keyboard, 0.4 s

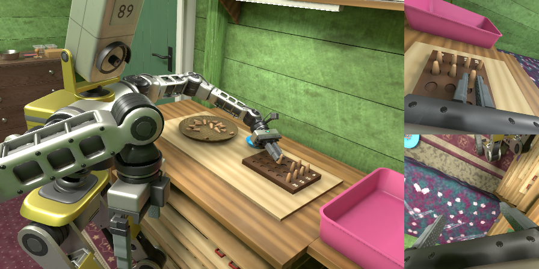R -79 382 399, 0 100 0, 23 0 97, 110. L 318 561 1009, 41 38 -83, -87 -11 -48, 16. Base. Camera 636, 3 43 90, 100 -6 0

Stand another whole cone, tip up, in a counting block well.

L> d18 f12 s27 i1 e1 l5 x4
